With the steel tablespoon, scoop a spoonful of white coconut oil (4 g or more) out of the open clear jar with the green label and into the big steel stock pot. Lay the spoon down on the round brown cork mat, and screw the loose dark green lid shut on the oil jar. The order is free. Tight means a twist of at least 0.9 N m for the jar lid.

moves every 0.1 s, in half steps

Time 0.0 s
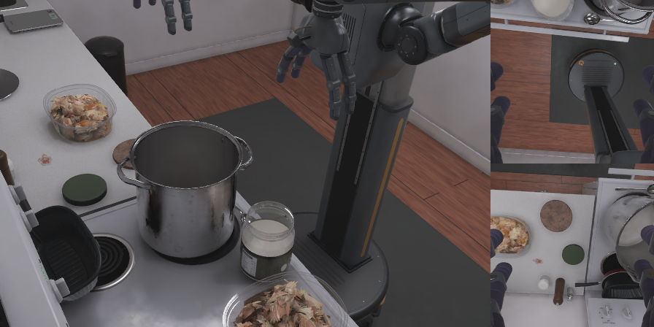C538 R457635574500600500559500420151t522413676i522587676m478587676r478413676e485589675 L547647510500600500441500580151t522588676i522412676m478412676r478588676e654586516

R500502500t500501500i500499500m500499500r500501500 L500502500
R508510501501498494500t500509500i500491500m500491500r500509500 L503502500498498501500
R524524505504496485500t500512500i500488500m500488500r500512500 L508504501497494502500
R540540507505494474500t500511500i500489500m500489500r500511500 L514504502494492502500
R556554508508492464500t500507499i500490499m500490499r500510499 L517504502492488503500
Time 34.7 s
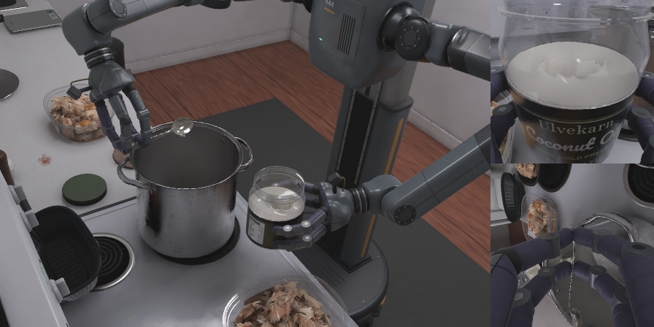C538 R451675491542576450446565555000t522494675i522509675m478508675r478491676e488630611 L530709475403517485485500599106t522563676i522438677m478436676r478564676e674631504

hold
hold
hold
hold
R502500503
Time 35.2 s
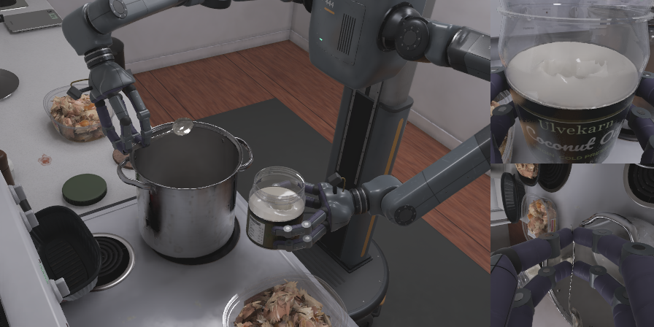C538 R451675491541576450446564555000t522494675i522509675m478508675r478491676e488630611 L530709475403517485485500599106t522563676i522438677m478436676r478564676e674631504

hold
hold
hold
hold
hold
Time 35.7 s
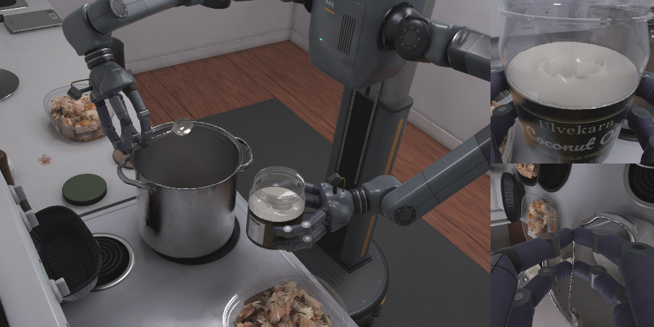C538 R451675491541576450446564555000t522494675i522509675m478508675r478491676e488630611 L530709475403517485485499599106t522563676i522438677m478436676r478564676e674631504

R490500523
R475502546
R458500574
R448500594
R439500606e455490594
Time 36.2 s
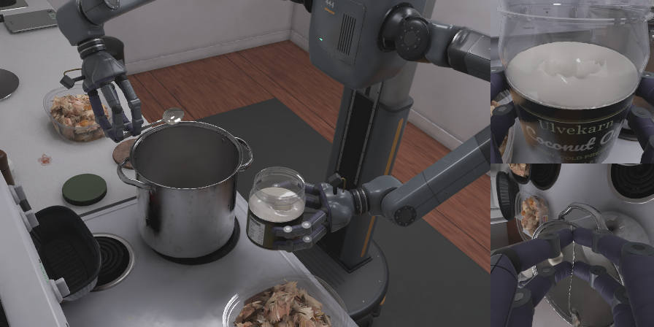C538 R443675505541576450446564555000t522494675i522509675m478508675r478491676e477629628 L530709474403517485485499599106t522563676i522438677m478436676r478564676e674631504

R439502608e465490586
R439502608e472496579
R440504607t501517491e478498571
R437504610e485498566
R437504610e488502561
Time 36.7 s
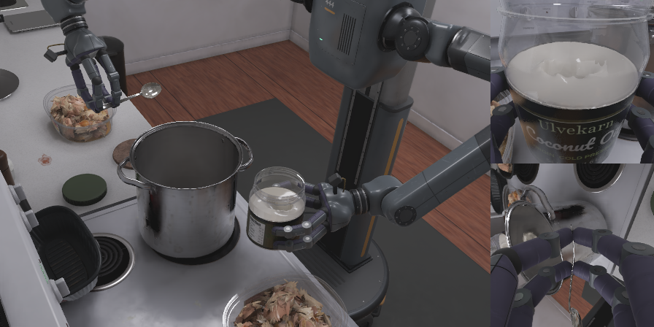C538 R426676534541576450446565554000t522494675i522509675m478508675r478491676e469628650 L530709474403517485485499599106t522563676i522438677m478436676r478564676e674631504

R440512610e490504557
R448530604e492510553
R462562586e494520549
R480592567e495530546
R498610544e495534536
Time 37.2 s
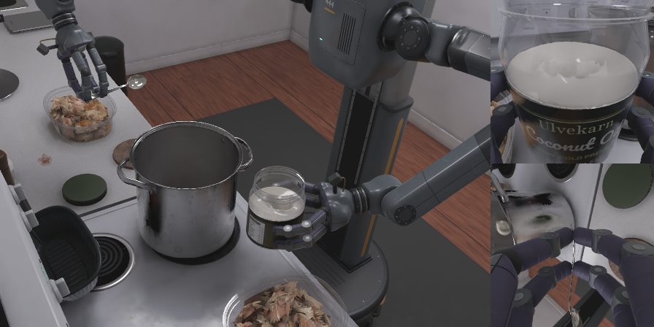C538 R413688560541576450446565554000t522494675i522509675m478508675r478491676e466634666 L530709475403517485485500599106t522563676i522438677m478436676r478564676e674631504

R509620526e498540527
R514622519e498544521
R516620518e498538514
R513608518e500530510
R514594515e502528509
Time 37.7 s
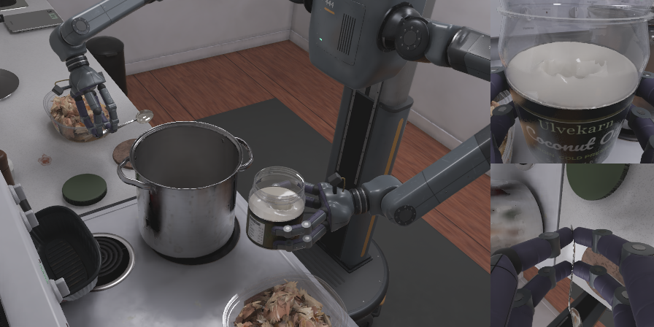C538 R417721565542576451447565554000t522494675i522509675m478508675r478491676e465646671 L530709475403517485485499599106t522563676i522438677m478436676r478564676e674631504

R510568513
R506546508
R505532506
R505526506
R502514503
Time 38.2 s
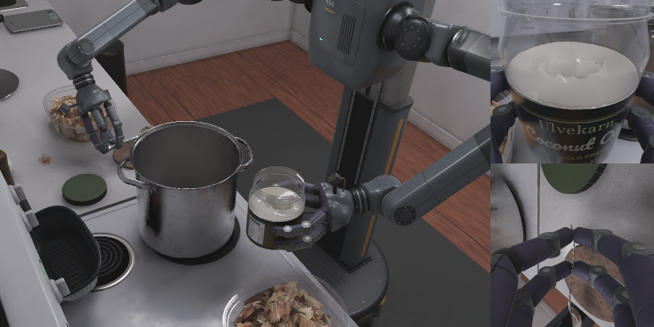C538 R418734567542576450446565554000t522494675i522509675m478508675r478491676e466651671 L530709475403517485485499599106t522563676i522438677m478436676r478564676e674631504

hold
hold
hold
R500500503
hold
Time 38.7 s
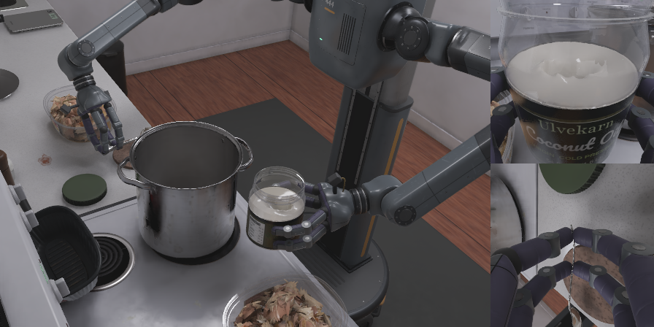C538 R418735567541576450446564554000t522494675i522509675m478508675r478491676e466651671 L530709475403517485485499599106t522563676i522438677m478436676r478564676e674631504

hold
hold
hold
hold
hold
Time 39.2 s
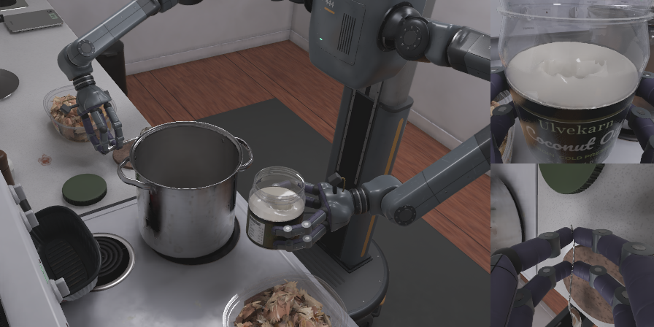C538 R418735567541576450446564555000t522494675i522509675m478508675r478491676e466651671 L530709475403517485485499599106t522563676i522438677m478436676r478564676e674631504

R501518502
R500534503
R500534503
R497524502498500501500
R500514503
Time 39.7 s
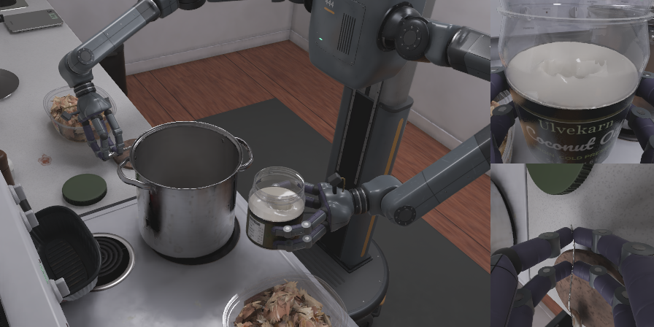C538 R418741567542576450446565554000t522494675i522509675m478508675r478491676e466655669 L530709474403517485485499599106t522563676i522438677m478436676r478564676e674631504

hold
hold
hold
hold
hold
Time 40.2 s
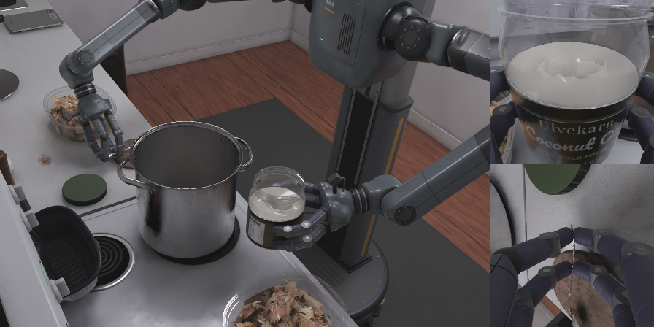C538 R418742568541576450446565554000t522494675i522509675m478508675r478491676e466655669 L530709475403517485485499599106t522563676i522438677m478436676r478564676e674631504

R501500502
Rt500510495i500485493m500488495r500510496
R503498500t500502499i500497499m500498499r500502499
R503496498t500499500i500501500m500501500r500499500
R503494498t500498500i500502500m500502500r500498500
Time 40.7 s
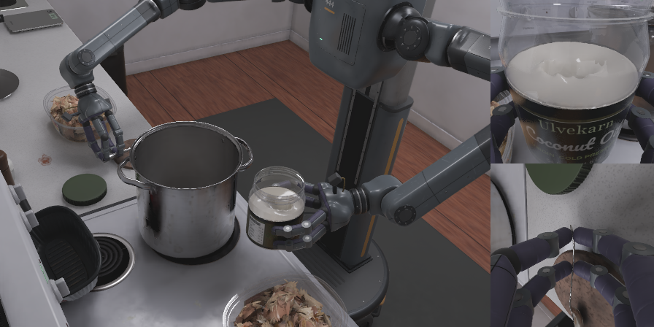C538 R418741567541576450446565554000t522492675i522510676m478510676r478490676e466655669 L530709475403517485485499599106t522563676i522438677m478436676r478564676e674631504

R504484499t500497500i500503500m500503500r500496500e498482507
R501464502t500494500i500506500m500505499r500493500e496470508
R500448500498494507500t500494500i500506500m500505499e496470515
R499444496491476522500t500495500i500503500m500504500e499470518
R497454492485460536500i500501500
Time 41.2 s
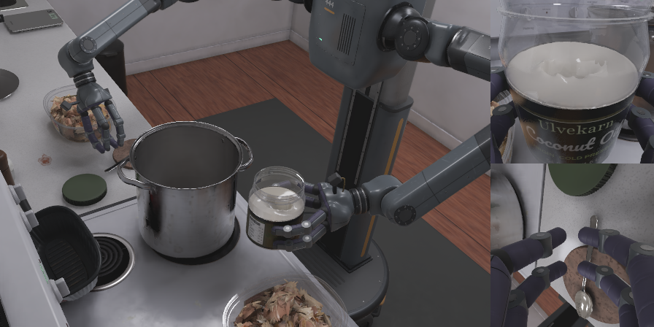C538 R418731566539578451437562547013t522484675i522517676m478516675r478483676e465649672 L530709475403517485485500599106t522563676i522438677m478436676r478564676e674632504

R494470489482452546500t500499501
R495484486481448552500
R495490486482444553500
R494490485484442552500e500484510
R493494480487442552500
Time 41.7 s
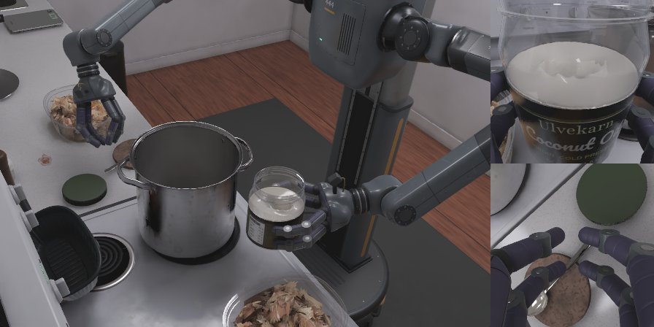C538 R416725562524585454403525497014t522483676i522517676m478517676r478483676e466646676 L530709475403517485485500599106t522563676i522438677m478436676r478564676e674631504

R493496478491442552500
R495500476493442550500
R494500475494440549500e498490491
R492502476497440550500
R491502474500440550500
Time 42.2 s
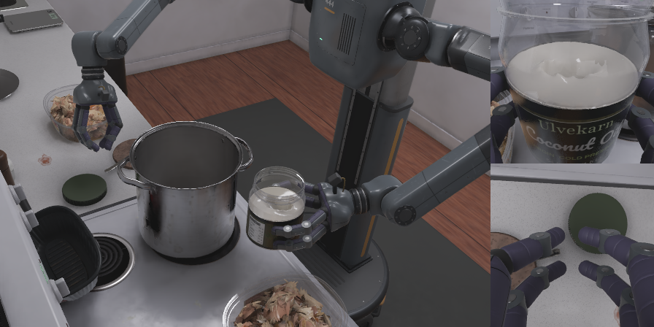C538 R413725555506590458421479443014t522483676i522517676m478517676r478483676e465644674 L530709475403517485485500599106t522563676i522438677m478436676r478564676e674631504

R491506472504438549500
R490506470506438548500e498494474
R490508470508438547500e500490477
R492508469510438547500e501490474
R491508472513438548500e501492474
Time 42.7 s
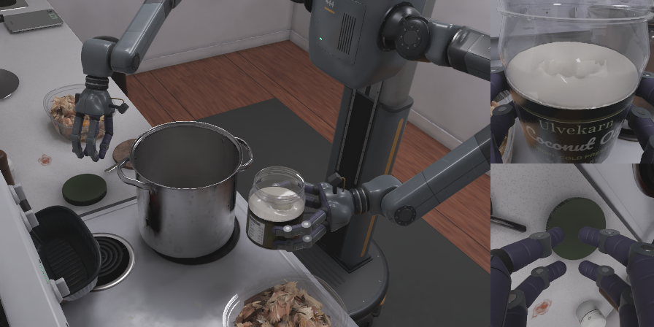C538 R409727547489592462483461410014t522483676i522517676m478517676r478483676e465644666 L530709474403517485485500599106t522563676i522438677m478436676r478564676e674631504

R491510472516438545500e502492469
R492512469520438543500e504492465
R490512470521442542500e504492462
R491512474520448537500
R494508479517456532500
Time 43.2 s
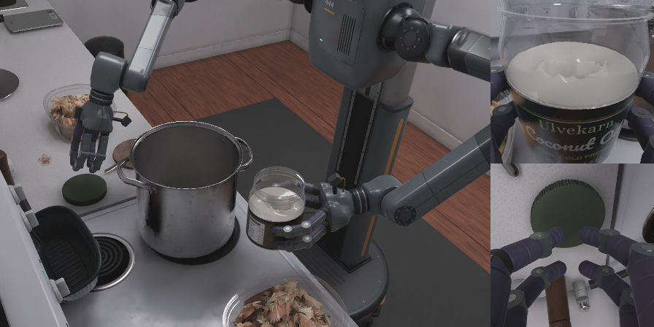C538 R406730538472591468548485414014t522483676i522517676m478517676r478483676e466643656 L530709474403517485485499599106t522563676i522438677m478436676r478564676e674632504

R495506486512468523500
R497504492506480515500
R499504496504486512500
R499504498503490508500
hold
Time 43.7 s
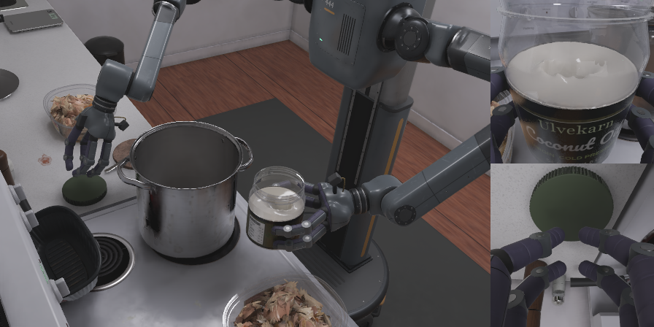C538 R405731536465588469566500425014t522483676i522517676m478517676r478483676e467643653 L530709475403517485485500599106t522563676i522438677m478436676r478564676e674632504

hold
R501500502500500500500
hold
hold
R496506498t500493500i500507500m500507500r500494500
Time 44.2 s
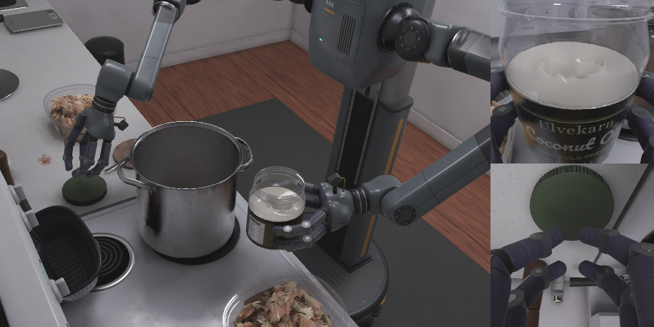C538 R405731535465588469567500425014t522483676i522517676m478517676r478483676e467643653 L530709475403517485485499599106t522563676i522438677m478436676r478564676e674632504

R492510493t500485500i500515500m500515500r500485500
R491516492t500478500i500522500m500522500r500478500
R491518492t500476500i500525500m500525500r500474500
R496520495t500475500i500527500m500527500r500473500
R500518500t500475500i500527500m500527500r500473500
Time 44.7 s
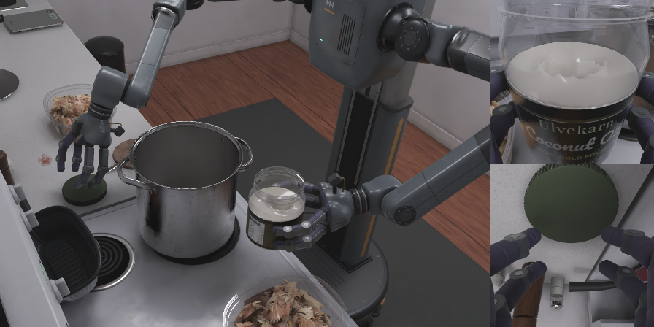C538 R403735533465588469567500425075t522452677i522546676m478546676r478453677e467646649 L530709474403517485485499599106t522563676i522438677m478436676r478564676e674632504

R501518502t500474500i500527500m500527500r500473500e502500499
R500522503t500482499i500519499m500519499r500481499e501500494
R500528503i500511499m500511499e501506494
R501532502e502508496
R501526502
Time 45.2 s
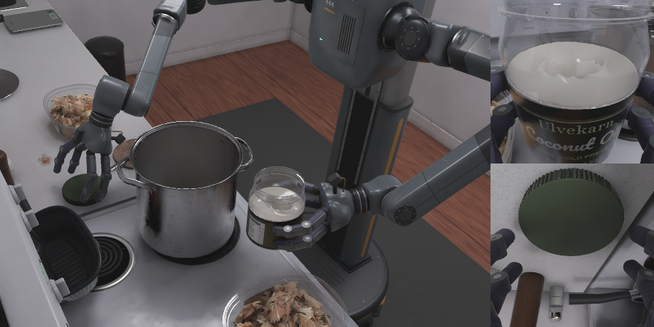C538 R403742533465588469567500425129t522426676i522574676m478574676r478426676e468649647 L530709474403517485485499599106t522563676i522438677m478436676r478564676e674631504

R500520503
R501514502
R501510502
hold
hold
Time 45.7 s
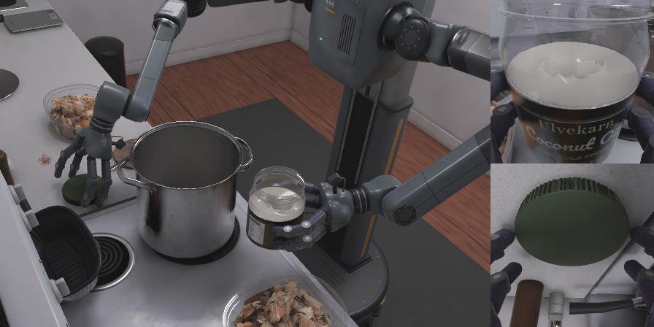C538 R402745533465588469567500425129t522426676i522574676m478574676r478426676e468651647 L530709475403517485485499599106t522563676i522438677m478436676r478564676e674631504

hold
Rt500507500i500495500m500495500r500504500
Rt500515500i500487500m500487500r500512500
R501500502t500513500i500487500m500487500r500512500
Ri500489500m500489500r500512500
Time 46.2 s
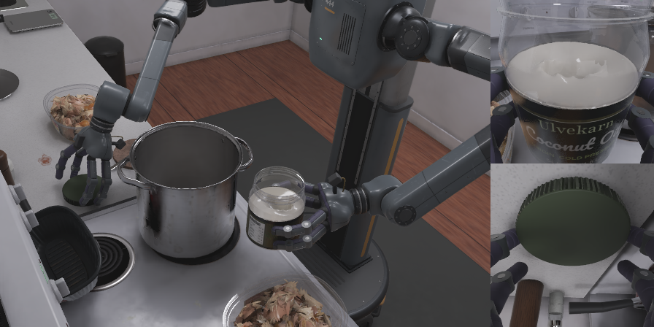C538 R403745533465588469567500425110t522437676i522566675m478564676r478436676e468651647 L530709475403517485485499599106t522563676i522438677m478436676r478564676e674631504

Rt500492500i500500501r500505500
Rt500497501i500492501m500494501r500506501
Rt500511502i500477501m500480500r500519500
Rt500528499i500459496m500463495r500537495
Rt500531498i500456494m500463493r500537493
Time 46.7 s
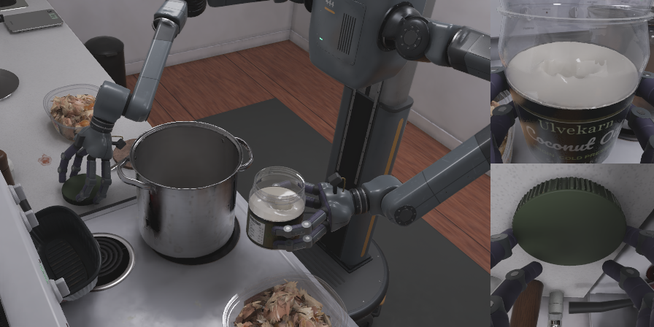C538 R403745533465588469567500425108t522434677i522562676m478540675r478460675e468651647 L530709475403517485485499599106t522563676i522438677m478436676r478564676e674631504

Rt500530498i500456493
Rt500523499i500465497m500501501r500499501
Rt500518500i500472498m500514504r500485504
Rt500514500i500477499m500519504r500481504
Rt500512501i500481500m500516503r500485503
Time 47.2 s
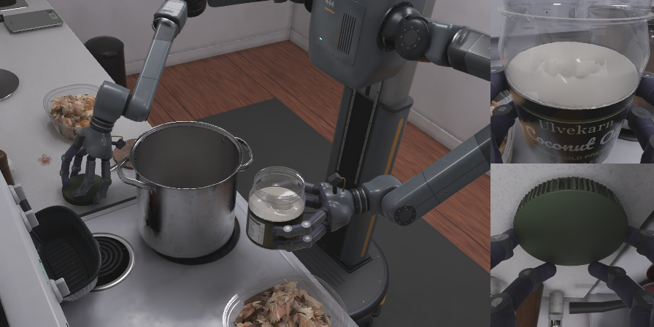C538 R402745533465588469567500425108t522435676i522563676m478531674r478467674e468651647 L530709475403517485485499599106t522563676i522438677m478436676r478564676e674631504

Rt500510501i500483500m500512502r500489502
Rt500509501i500485500m500508501r500492501
R501498502t500508501i500486500m500506500r500493500
R501478502i500487500m500505500r500495500 L500492503499500498500
R501450502t500508500i500488500r500496500 L501488502495500496500
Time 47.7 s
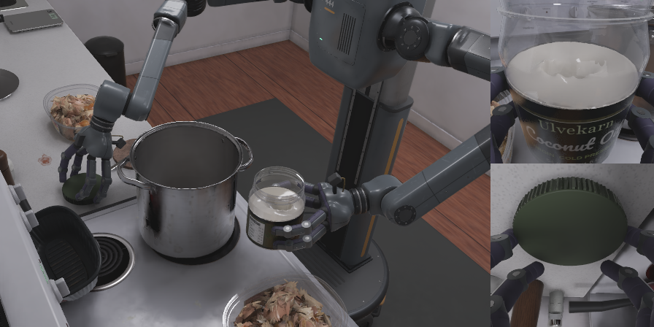C538 R403743533465588469567500425110t522434676i522563676m478545676r478454676e468650647 L530709475403517485485500599106t522563676i522438677m478436676r478564676e674631504

R506418498500496500500t500507500m500503500r500497500 L502482503494500495500
R515394496500490500500e495444526 L504480505495500494500
R524374492500486500500i500489500m500502500e496434525 L501476504492500493500
R528366491500484500500r500499500e498436521 L501476502491500492500
R532362489500482497500r500499500e503442520 L501474502491502492500
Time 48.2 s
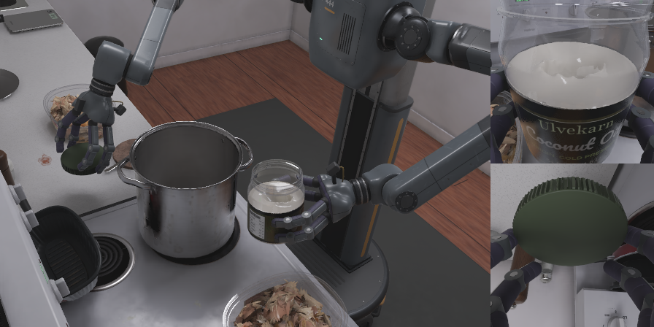C538 R407713531467588465574500432110t522434675i522563676m478548676r478451676e467636654 L530704475404523484485507599106t522563676i522438677m478437676r478564676e675626506

R533360488500482497500e505444514 L501470502491502492500
R542364483500480500500r500499500e508446507 L501474504491500492500
R553372478499480498500m500501500e511450504 L501476502492500493500
R571384472498480497500e510456497 L502480503494500495500
R588398461496480495500e512460493 L501482502494500495500
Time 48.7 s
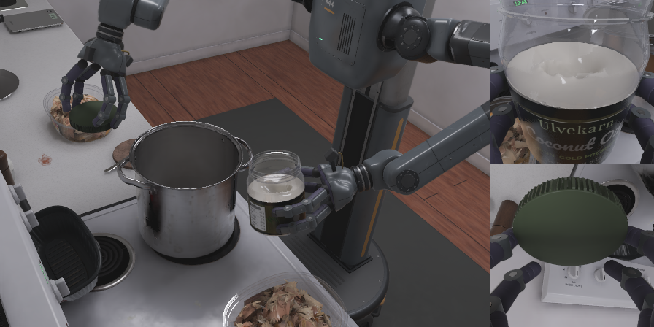C538 R421677525476588458585499447110t522434675i522563676m478549676r478450676e469623656 L530698475406528482486516598106t522563676i522438677m478437676r478564676e676619509

R604420455495480496500e512466486 L501486502495500496500
R616438451494480495500e511474482 L501488502495500496500
R622458449494482495500e510480477 L502488503
R625470446491482494500e510484473 L502488503498500497500
R626476445491482494500e510490470 L500490503498500497500
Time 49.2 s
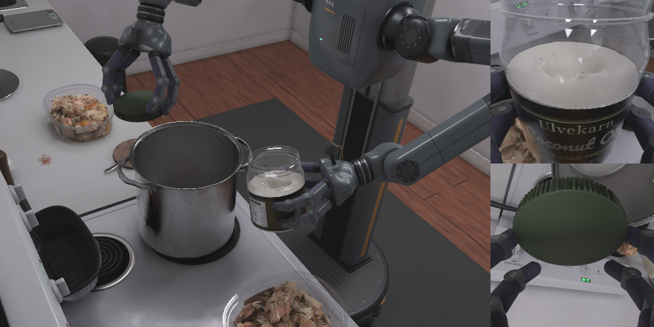C538 R453661510487586450593492463110t522434675i522563676m478549676r478450676e471616651 L530695474407531481487520597106t522563676i522438677m478437676r478564676e676616510

R626478445491484494500e514488465 L500492503498500497500
R628478444491484494500e516486461 L502492503
R629478446491482494500e518488457 L502490503496500498500
R628476447491482494500e520490453
R628478447491484494500e524490449
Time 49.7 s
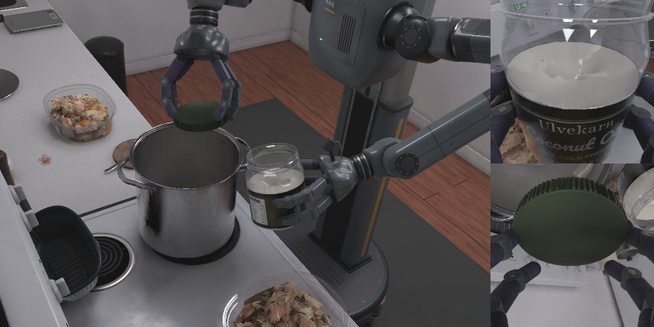C538 R489654494500582442597486480110t522434675i522563676m478549676r478450676e476614639 L530694475407532481488522597106t522563676i522438677m478437676r478564676e676615511

R626478445490484493500e528490447
R620482447491482494500e529496446
R606492455492482496500e526502451
R588506464492484496500e520506460
R550522477493486498500
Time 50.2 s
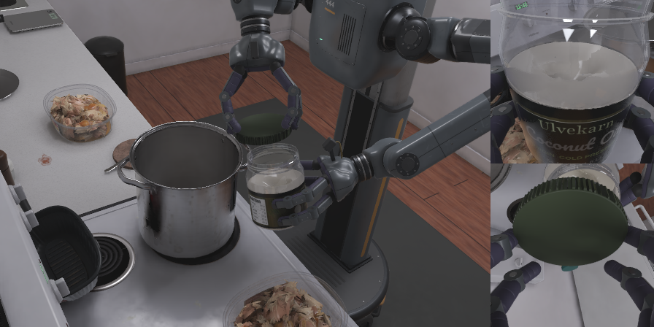C538 R521651479513577437598480496110t522434675i522563676m478549676r478450676e483614625 L530694474407532481488522597106t522563676i522438677m478437676r478564676e677615511

R517532492496488501500
R500534500496492501500
R498528504497494500500
R500516503
hold
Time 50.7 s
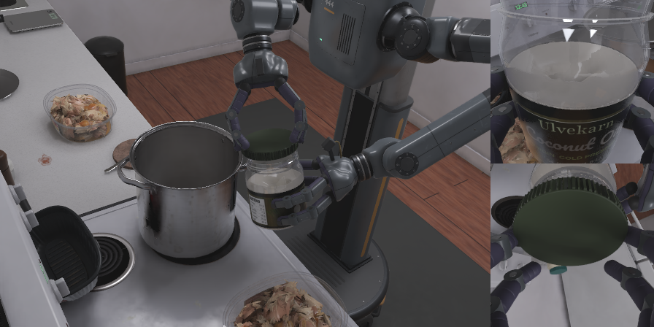C538 R523658477518575437598480504110t522434675i522563676m478549676r478450676e482618624 L530694475407532481488522597106t522563676i522438677m478437676r478564676e676615511

R502500503
hold
hold
hold
hold
